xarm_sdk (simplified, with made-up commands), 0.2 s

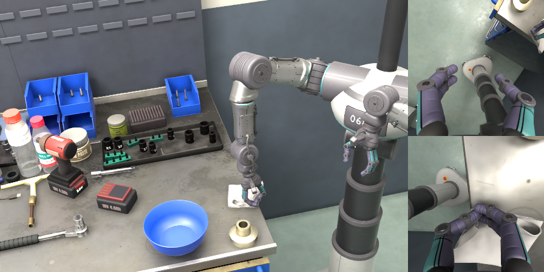R 289 -226 14, 3 21 -98, 70 -70 -13, 0, tips 0 -1 91, 8 3 93, -8 6 94. L 260 30 232, 22 -13 -97, -35 -94 5, 45, tips 0 29 96, 8 -27 97, -8 -28 97. Camera 1176 256 985, -66 -48 -58, -55 83 -7
right.set_servo_cartesian([289.2, -225.7, 14.2, -172.3, -9.8, 43.6])
right.set_gripper_position(0)
right.move_thumb(0.0, -1.2, 91.0)
right.move_index(7.6, 3.2, 93.1)
right.move_middle(-7.6, 6.0, 94.2)
left.set_servo_cartesian([259.6, 29.7, 232.3, 177.2, -14.9, -19.7])
left.set_gripper_position(463)
left.move_thumb(0.0, 28.9, 95.7)
left.move_index(7.6, -27.2, 96.8)
left.move_middle(-7.6, -28.2, 96.7)

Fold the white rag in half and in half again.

right.set_servo_cartesian([290.8, -226.7, 13.9, -168.0, -9.7, 42.9])
right.move_thumb(0.0, 3.4, 89.4)
right.move_index(7.6, -0.2, 91.9)
right.move_middle(-7.6, -0.4, 91.9)
left.set_servo_cartesian([259.6, 29.7, 232.2, 177.2, -14.9, -19.7])
left.move_thumb(0.0, 28.9, 95.6)
left.move_index(7.6, -27.5, 96.8)
left.move_middle(-7.6, -28.5, 96.7)
